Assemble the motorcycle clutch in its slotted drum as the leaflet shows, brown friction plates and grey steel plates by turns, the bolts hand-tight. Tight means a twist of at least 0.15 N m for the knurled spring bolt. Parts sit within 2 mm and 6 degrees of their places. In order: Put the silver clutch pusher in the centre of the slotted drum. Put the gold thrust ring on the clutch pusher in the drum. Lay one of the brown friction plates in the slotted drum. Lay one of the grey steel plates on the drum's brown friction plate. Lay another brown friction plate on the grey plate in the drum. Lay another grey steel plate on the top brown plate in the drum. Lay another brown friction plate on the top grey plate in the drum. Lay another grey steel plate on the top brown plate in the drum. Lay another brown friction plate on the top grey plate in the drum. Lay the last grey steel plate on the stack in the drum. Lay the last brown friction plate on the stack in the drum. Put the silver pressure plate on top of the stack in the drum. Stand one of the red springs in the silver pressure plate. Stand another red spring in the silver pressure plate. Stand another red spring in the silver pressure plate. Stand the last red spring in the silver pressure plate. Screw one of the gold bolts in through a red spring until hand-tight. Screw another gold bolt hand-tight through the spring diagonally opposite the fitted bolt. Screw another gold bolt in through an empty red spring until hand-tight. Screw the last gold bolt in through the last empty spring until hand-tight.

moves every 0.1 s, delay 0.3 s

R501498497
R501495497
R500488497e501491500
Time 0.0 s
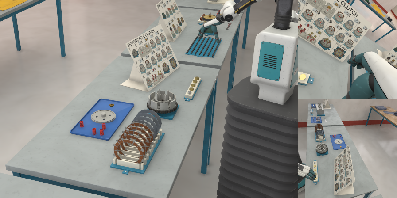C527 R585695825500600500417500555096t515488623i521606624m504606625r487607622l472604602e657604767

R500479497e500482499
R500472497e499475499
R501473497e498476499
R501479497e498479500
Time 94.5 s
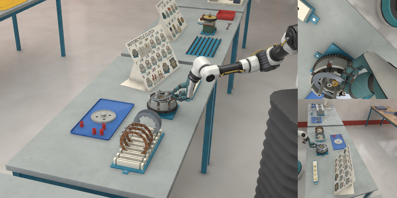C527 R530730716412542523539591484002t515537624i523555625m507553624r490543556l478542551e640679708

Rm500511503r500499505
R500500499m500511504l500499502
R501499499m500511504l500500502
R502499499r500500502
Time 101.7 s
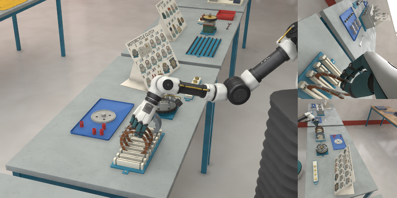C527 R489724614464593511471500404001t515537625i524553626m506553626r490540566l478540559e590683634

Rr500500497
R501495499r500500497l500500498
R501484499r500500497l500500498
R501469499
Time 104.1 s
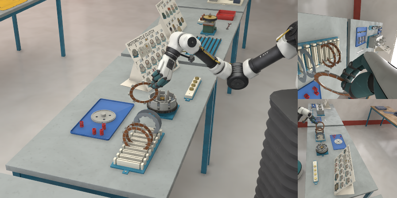C527 R505689658431571514512530405000t514539624i524553625m506553625r490543556l478542551e598685674

R520514538519492503500
R520514537520492503500
R520513537520492503500
R520514537520493503500
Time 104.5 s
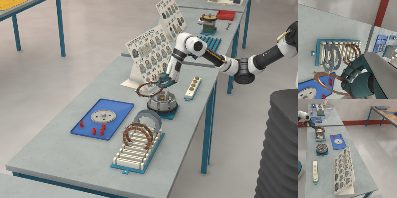C527 R512695675426563523520554418000t514539624i524553625m506553625r490543556l478542551e609685687

R520515537520493504500
R520516536519492504500
R519516535519492503500
R518516534519492503500
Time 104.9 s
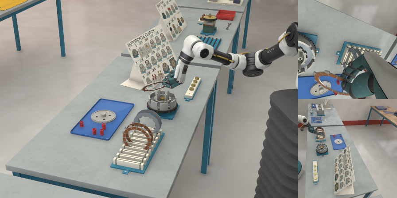C527 R519701690420552530525574438000t514539624i524553625m506553625r490543556l478542551e620682700

R517518532519491503500
R515519530519491504500
R513521526518491504500
R511521521516491503500
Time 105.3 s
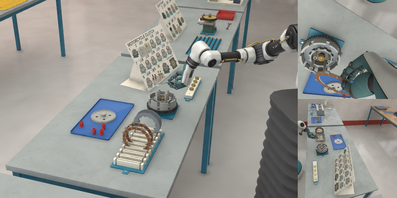C527 R526708704415540533527588462000t514539624i524552625m506553625r490543556l478542551e634673712

R508518513512493502500
R505514507508495502500
R502508502505497501500
hold
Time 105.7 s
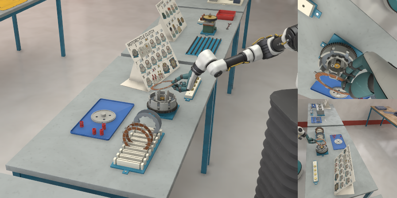C527 R530716714409529530526596486000t514539624i524552625m506553625r490543556l478542551e642667717

hold
hold
hold
hold
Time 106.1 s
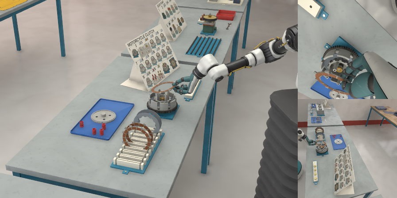C527 R531719716408526528525597493000t514539624i524552625m506553625r490543556l478542551e645671715

hold
R499499498
hold
hold
Rt501516494i498492497m500493497
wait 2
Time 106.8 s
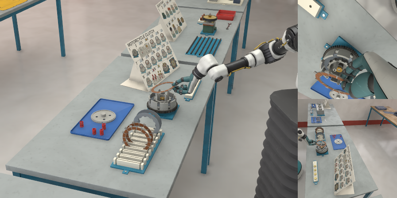C527 R531719715408526528525597493000t514539624i524552625m506553625r490543556l478542551e645672714

R498508500499501501500
R497518501499501502500
R497523500499501500500
R498520499499500498500
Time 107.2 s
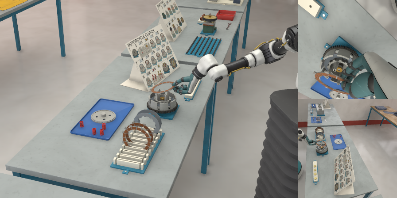C527 R531719715408526528525597493000t514539624i523552625m506553625r490543556l478542551e645672714

R498513499499500496500
R500508499498500494500
R501504498497500491500
R502502498497500490500
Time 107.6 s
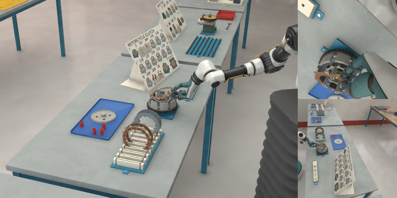C527 R530727716408527528525596491000t514539624i523552625m506553625r490543556l478542551e645681707

R502501499497500490500
R502501499498500492500
hold
hold
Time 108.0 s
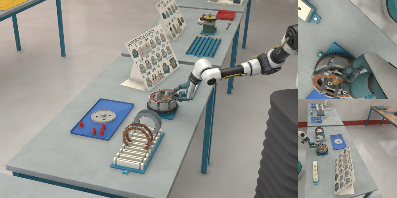C527 R530730716412538527536592488000t514539624i523552625m506553625r490543556l478542551e641682706

hold
R523508492t501508497i499496498m500496498
R540514486t500501500i500500501m500500499
R538512487t500498500i500503500m500502500
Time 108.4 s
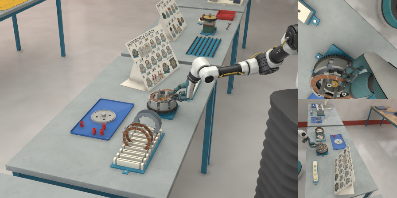C527 R530730716414543527541590487000t514539624i523552625m506553625r490543556l478542551e639682706

Rt500490501i500509501m500511501r500499502l500499501
Rt501492501i500510500r500498504l500498503
Rm500507500r500499503l501498506
Rt501498500r500499506l500499504
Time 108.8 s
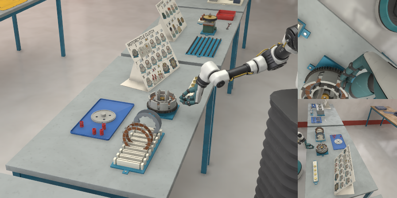C527 R542735712414543527541590486000t514539624i523553625m506553625r490543556l478542551e648678710

Rl500500502
R500498498499500500500t500499500r500500504l500500502
R500494497495504500500r500500502
R498489494489508500500r500500502
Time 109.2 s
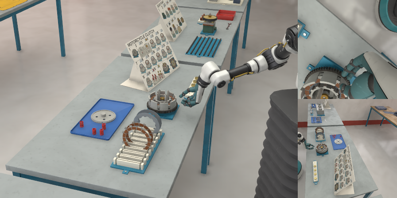C527 R542735712414543527541590486015t515532624i523562626m506562625r490541561l478540556e648678710

R494483487483512499500l501500501
R489481478479514499500r500500502l501500501
R484481467476516499500
R480483459474516499500l500499501
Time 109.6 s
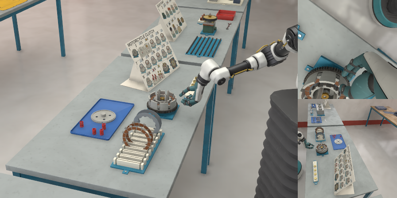C527 R541732711416546528540588475016t515531624i523562626m506562625r490541565l478540558e647674713

R476485451473516499500
R474486447474516499500
R472487443474517500500
R472488442475518500500
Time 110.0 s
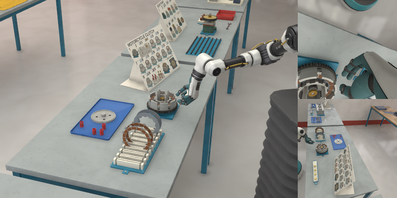C527 R535726698423557529532574440016t515531624i523562626m506562625r490541566l478539559e641673713

R471489442476520500500
R471489442478521499500
R473490446478521499500
R476492452479521500500
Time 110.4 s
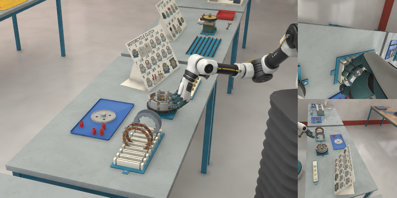C527 R525722676430567525514547413016t515531624i523562626m506562625r490541566l478539559e631688697

R481495465480520500500
R486498476482517500500
R491500488485513500500
R495500495489509501500
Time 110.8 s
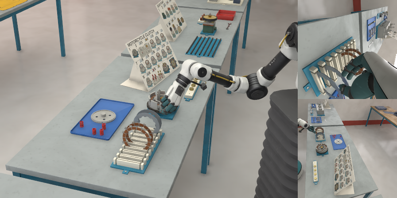C527 R515719656438575523488519403016t515531624i523562626m506562625r490541566l478539559e621698676

R499499498494505501500
R501499499
hold
hold
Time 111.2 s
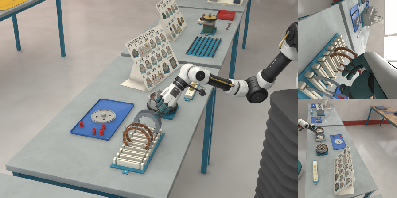C527 R511720651442579518472501404016t515531624i523562626m506562625r490541566l478539559e620700670

hold
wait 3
R495506502
R488514505
R485518505
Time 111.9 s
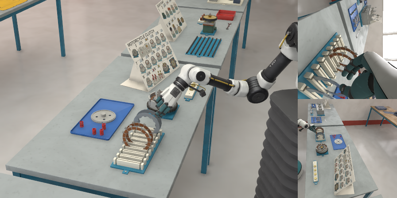C527 R511720651442579518471500404016t515531624i523562626m506562625r490541566l478539559e620700670

R487515504
R493509502
R498502500500500500500
hold
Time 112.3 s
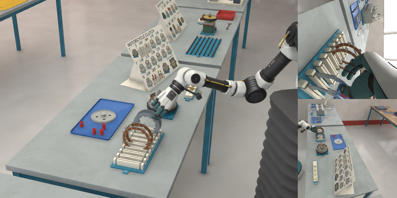C527 R507726653442579518471500404016t515531624i523562626m506562625r490541566l478539559e618699669

hold
hold
Rt500505500i500495500m500495500
hold
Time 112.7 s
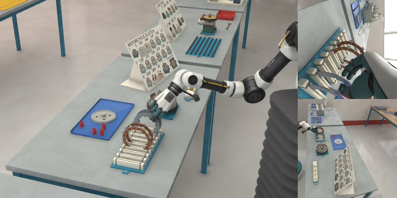C527 R505727654442579518471500404016t515531624i523562626m506562625r490541566l478539559e616699668

Ri500494500m500495500
Rt500504500i500494500m500495500
Rt500504500i500494500m500495500
Rt500504500i500494500m500495500
Rt500504500m500496500
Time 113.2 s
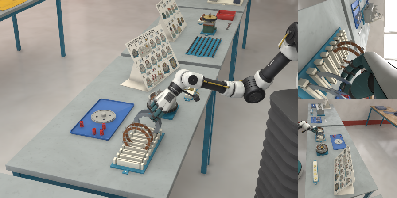C527 R505727654442579518471500404007t515536624i523557626m506558625r490541566l478539559e616699668

Rt500504499i499496499m500498499
Rt501512496i498494497m499495497r500500497l501501498
Rt502519492i497490496m499492495
Rt502520491i498490495m499492495r500500497l501501497
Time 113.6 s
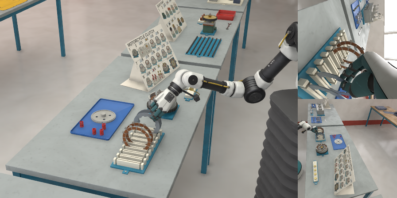C527 R505727653442579518471500404000t515538625i524552626m506553626r490541566l478539559e616699668

Rt502520491i498488495m499491495r500500497
Rt502520492r500500497l501500498
Rm500491496r500500497l500500498
Rr500500497l500500498
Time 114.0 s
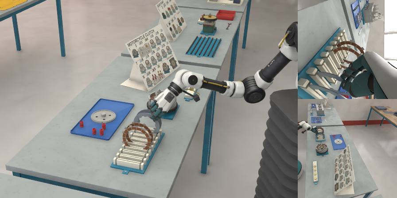C527 R505728654442579518471500404000t515540624i524552626m506552625r490541563l479540557e616699668

hold
Rm499492496r500501497l500501498
hold
hold
Rr500501498l500501498
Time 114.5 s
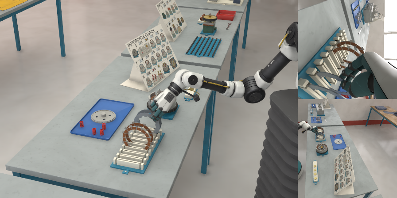C527 R505727653442579518471500404000t516539624i526551626m506551625r490541558l478541553e616699668

R501491499
R501478499
R501464500501499500500
R501455499503498501500
R499451499507497502500
R497450498513495504500
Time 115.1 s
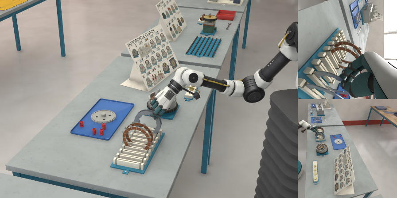C527 R505723653442579518471500404000t516539624i526551626m506551625r490542556l478542551e616699669

R494453497517495507500
R492460497518495509500
R492470500517496509500
R494478504518496509500
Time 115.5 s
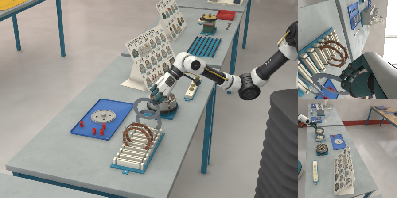C527 R504705654438575524476511404000t515539624i526550625m506552626r490542556l478542551e611696669

R498486510518495508500
R504493516518493506500
R509500523519492503500
R513504527519492502500t503521492i495489495m499491495r499501500
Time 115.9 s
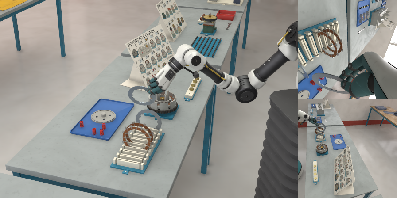C527 R501694655428559536479530407000t515539624i526550625m506552626r490542556l478542551e606695662

R516507530519492501500
R518509532519491500500
R519512534519491499500
R521513536518491498500
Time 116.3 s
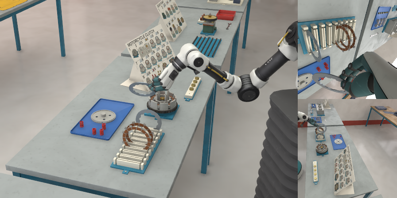C527 R504694665421546541486552416000t515540624i525550625m506552626r490542556l478542551e609696666

R522514536518491497500
R523515537518491497500
R522516537518491497500
R523517538518491497500
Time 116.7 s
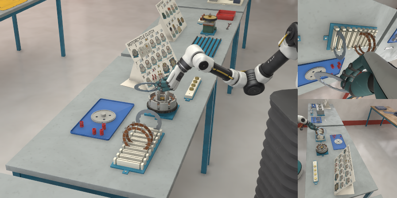C527 R511699679417537541497572430000t515539624i524551625m505552626r489543556l478542551e618695680

R522516537518490497500
R522517536518490498500
R521517535519491498500
R521517534519491498500
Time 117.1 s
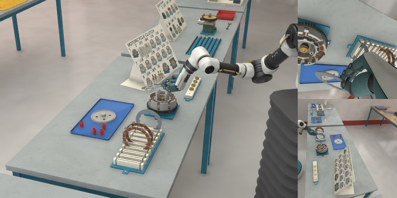C527 R519706694413530539508586450000t515539625i524551625m505552625r489543556l478542551e630689697

R519517530518491498500
R516516526516491498500
R512514519513493499500
R507511512511495500500
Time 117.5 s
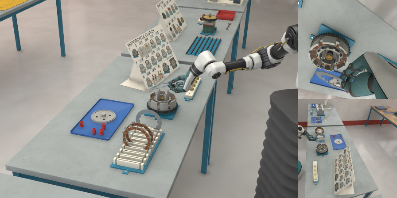C527 R527713708409524534516596475000t515539625i524551625m505552625r489543556l478542551e641677710

R504507506507497500500
R502503501
Rt502521491
R500499499
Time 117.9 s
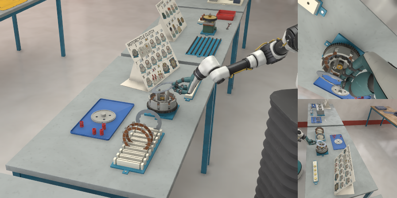C527 R531718715406519529518598493000t515539625i524551625m505551625r489543556l478542551e646672714

hold
hold
hold
R499498499
R498498499
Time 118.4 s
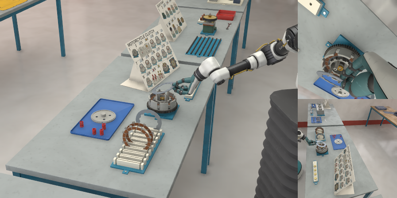C527 R531719716406519529518598494000t515539624i524551625m505551625r489543556l478542551e647673714

hold
hold
hold
R499503499499499504500
R499509500498498507500
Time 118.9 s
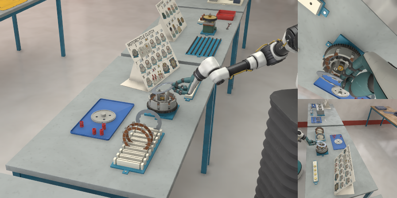C527 R531719716406519529518598494000t515539624i524551625m505551625r489543556l478542551e647673713

R499515500497498505500
R499517500497499500500
R498517499497500497500
R499515498498500494500
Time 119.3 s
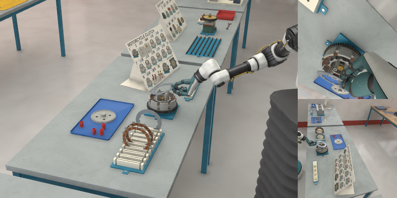C527 R530721716405515527513599493000t515539624i524551625m505551625r489543556l478542551e648675713

R500510498498499492500
R500504499498499490500
R500501500498499488500
R500501499498500487500
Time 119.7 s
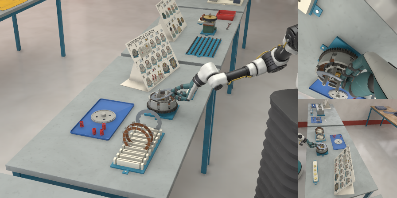C527 R530728716406521526518598489000t515539624i524551625m505551625r489543556l478542551e648680708

R500501499498500488500
R500501499498500491500
R501500499
R501500499499500498500
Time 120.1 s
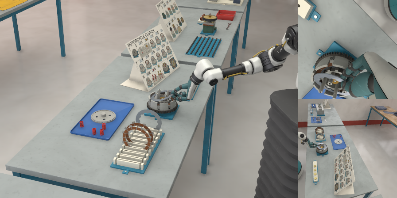C527 R530730716410536524534593487000t515540624i524551625m505551625r489543556l478542551e643680708

hold
R501499499500500499500
hold
hold
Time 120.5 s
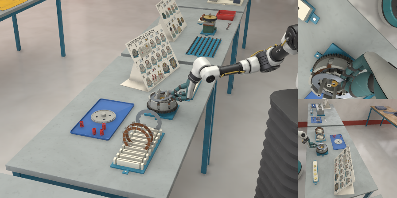C527 R530731716412542523539591485000t515539624i524551625m505551625r489543556l478542551e640680708

hold
Rt501511496i498494498m500496498
Rt499500500i500499500m500499500
Rt500498500i500502500m500502500
Rt500496500i501507501m500505500
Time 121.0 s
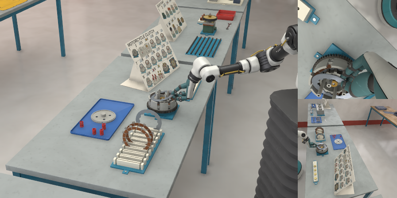C527 R530731716412542523540591485000t515539624i524551625m505551625r489543556l478542551e640680708

Rt500494500i501510501m500509500r500499502l500499501
Rt500494500i500509500m500512501r500499504l501497503
R500499499t500497500i499504499m501513502l500499504
Rt500501500i499500499m501514503r500499506l501499503
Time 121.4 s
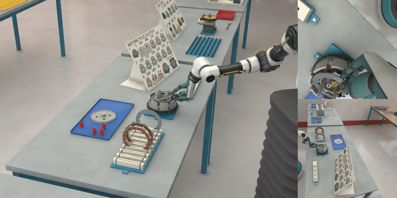C527 R531731716412542523540591485002t515536625i525555626m505551624r489543556l478542551e640680708

Rm502514503l500501504
Rm502513504r500499504l501499504
R498500501m502511504r500499503l501499504
R498499501r500500502
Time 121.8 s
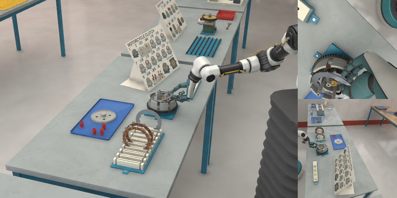C527 R531730715412542523540591485011t515532625i524561626m506557623r490541562l478540555e640680708

R499499501r500500501
R500500501m501510504
R503501500
R506502499
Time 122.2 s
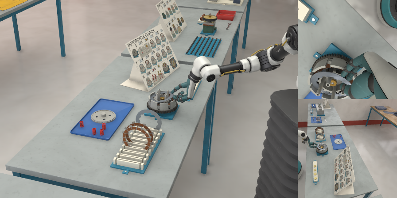C527 R531730715412543523540590485012t515533625i524561626m507561624r490540566l479539559e640679708

R508504497i499499499
R509506496m500507503
R510506496
R510505496i500501501
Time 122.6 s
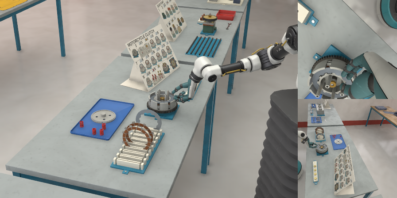C527 R533730715412542523540590485013t515533625i524560626m507562625r490540566l479539559e641678709

R509503495m500501501
R509501495m500494498
R508500496m500493498
Rm500494498
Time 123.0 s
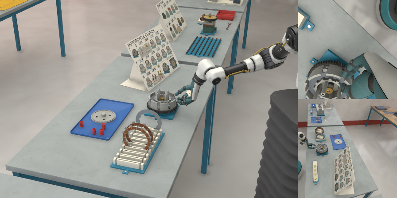C527 R536733714412542523540590485016t515533625i523560625m507568628r490540566l479539559e645677711

hold
hold
R499496493495504499500t500498500i500502500m500502500
R498493486489508498500
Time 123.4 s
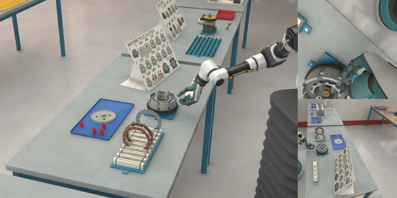C527 R539733713412542523540591485012t515533625i523561626m507561626r490540566l479539559e647676712

R496488470482513497500
R494484456477515497500
R492481443475516497500
R491481437474516496500
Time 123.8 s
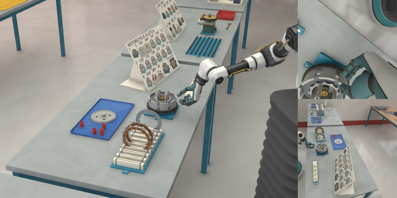C527 R539732710415546525540588474015t515532625i523562626m507562626r490540566l479539559e646675712

R487481433475516496500
R482482434476516496500
R475483435478517496500
R470485437480518495500
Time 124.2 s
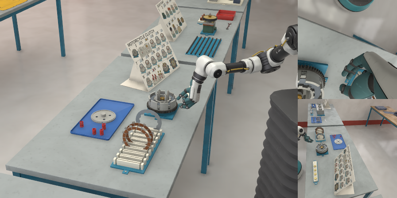C527 R536726688423559526534571438016t515532625i523563626m507563626r490540566l479539559e640681707

R466486439482518494500
R464487441483518493500
R461488443484518493500
R459489444485518492500
